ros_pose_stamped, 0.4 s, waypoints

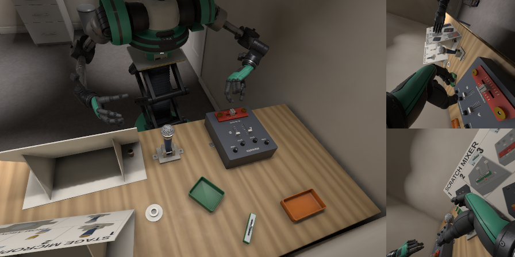R 393 -299 212, 45 88 16, 89 -46 0, 96, tips 15 -12 123, 21 106 124, 4 106 125, -13 107 122, -28 104 102. L 520 141 197, 55 -12 -83, 13 99 -5, 33, tips 15 -23 124, 23 -70 125, 6 -70 125, -10 -40 66, -21 -39 60. Base. Camera 983 -368 744, -54 36 -76, 48 88 8
right_pose: {position: {x: 0.3933, y: -0.2990, z: 0.2124}, orientation: {x: -0.552, y: -0.338, z: -0.652, w: 0.395}}
right_gripper: {position: 0.0960}
right_thumb: {thumb_x: 0.0149, thumb_y: -0.0120, thumb_z: 0.1231}
right_index: {index_x: 0.0211, index_y: 0.1056, index_z: 0.1242}
right_middle: {middle_x: 0.0039, middle_y: 0.1063, middle_z: 0.1253}
right_ring: {ring_x: -0.0126, ring_y: 0.1067, ring_z: 0.1216}
right_little: {little_x: -0.0281, little_y: 0.1044, little_z: 0.1022}
left_pose: {position: {x: 0.5201, y: 0.1409, z: 0.1967}, orientation: {x: 0.056, y: 0.955, z: -0.045, w: 0.288}}
left_gripper: {position: 0.0328}
left_thumb: {thumb_x: 0.0146, thumb_y: -0.0225, thumb_z: 0.1240}
left_index: {index_x: 0.0234, index_y: -0.0703, index_z: 0.1252}
left_middle: {middle_x: 0.0061, middle_y: -0.0703, middle_z: 0.1249}
left_ring: {ring_x: -0.0097, ring_y: -0.0401, ring_z: 0.0661}
left_little: {little_x: -0.0213, little_y: -0.0391, little_z: 0.0595}
base: {forward: 0.0000, left: 0.0000, turn_left: 0.000}

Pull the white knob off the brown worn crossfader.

right_pose: {position: {x: 0.3931, y: -0.2990, z: 0.2122}, orientation: {x: -0.552, y: -0.338, z: -0.652, w: 0.395}}
left_pose: {position: {x: 0.5228, y: 0.1491, z: 0.1959}, orientation: {x: 0.081, y: 0.951, z: -0.027, w: 0.297}}
left_gripper: {position: 0.0330}
left_thumb: {thumb_x: 0.0146, thumb_y: -0.0223, thumb_z: 0.1240}
left_index: {index_x: 0.0234, index_y: -0.0704, index_z: 0.1252}
left_middle: {middle_x: 0.0061, middle_y: -0.0704, middle_z: 0.1249}
left_ring: {ring_x: -0.0098, ring_y: -0.0403, ring_z: 0.0653}
left_little: {little_x: -0.0208, little_y: -0.0390, little_z: 0.0588}
base: {forward: 0.0001, left: 0.0000, turn_left: 0.000}
